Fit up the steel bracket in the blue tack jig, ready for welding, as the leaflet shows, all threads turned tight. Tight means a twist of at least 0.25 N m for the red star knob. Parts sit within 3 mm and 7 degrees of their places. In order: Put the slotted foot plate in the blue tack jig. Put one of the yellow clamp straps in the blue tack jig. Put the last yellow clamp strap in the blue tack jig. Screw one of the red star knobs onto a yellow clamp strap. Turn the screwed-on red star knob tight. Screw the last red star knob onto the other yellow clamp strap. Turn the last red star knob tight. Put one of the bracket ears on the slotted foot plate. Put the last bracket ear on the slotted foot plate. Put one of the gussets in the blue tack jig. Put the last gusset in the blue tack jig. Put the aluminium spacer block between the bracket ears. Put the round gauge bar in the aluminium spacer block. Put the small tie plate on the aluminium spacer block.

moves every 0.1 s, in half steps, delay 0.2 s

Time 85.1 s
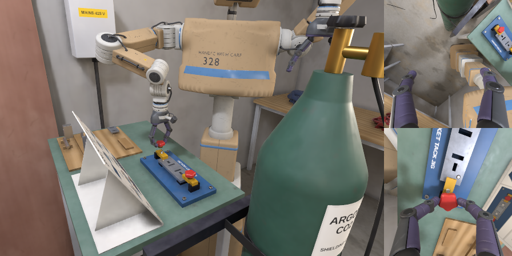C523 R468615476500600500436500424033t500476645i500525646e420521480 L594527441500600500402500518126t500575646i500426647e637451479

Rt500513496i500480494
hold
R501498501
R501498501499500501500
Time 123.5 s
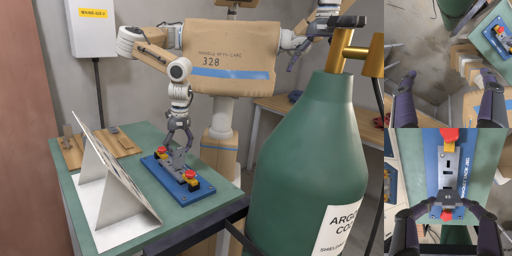C523 R488609448500600500582500557047t500469645i500532646e444514465 L594527441500600500402500518126t500575646i500426647e637452479

R497496503
hold
R494500503
R493502502
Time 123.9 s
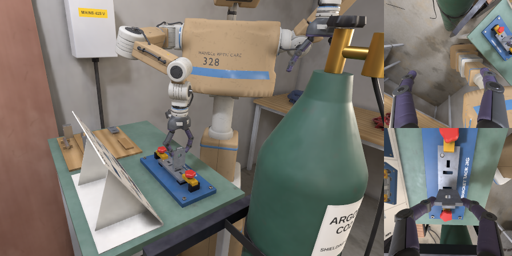C523 R488609448500600500582500557047t500469645i500532646e444514465 L594527441500600500402500518126t500575646i500426647e637452479

R493502502
R496502502
R500506503
R500508503
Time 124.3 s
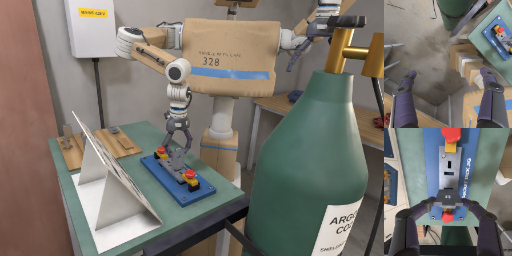C523 R487610448500600500582500557047t500469645i500532646e443515466 L594527441500600500402500518126t500575646i500426647e637452479

R500510503
R500508503
R499504501
hold
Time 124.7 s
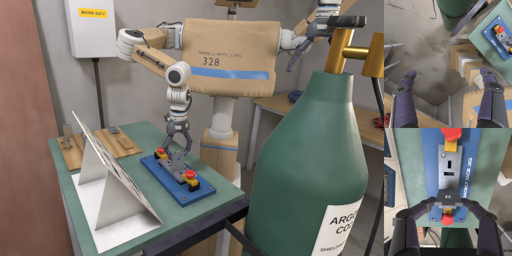C523 R487613448500600500582500557047t500469645i500532646e444516466 L594527441500600500402500518126t500575646i500426647e637452479

hold
R499498504t500523493i500465488
R499496504t500508499i500487498
Rt500499500i500501500
R499494501t500497500i500503500
R499484501t500496500i500504500
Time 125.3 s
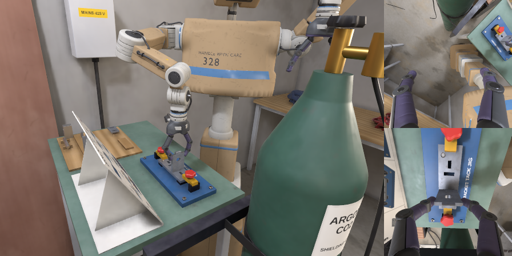C523 R487613448500600500582500557049t500468646i500533646e444517466 L594527441500600500402500518126t500575646i500426647e637452479

R496472504t500493500i500506500
R481458512
R458452521t500497500i500502500
R429466532
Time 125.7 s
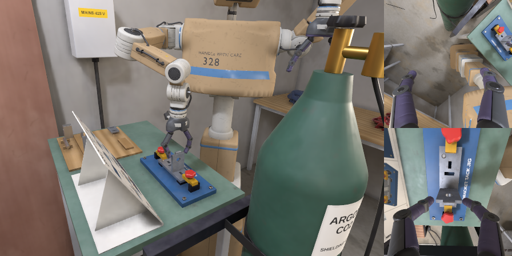C523 R486609448500600500582500557060t500462646i500539646e443515466 L594527441500600500402500518126t500575646i500426647e637452479

R405486542
R397496546e413490558
R397498546e414490565
R395498547e419494575
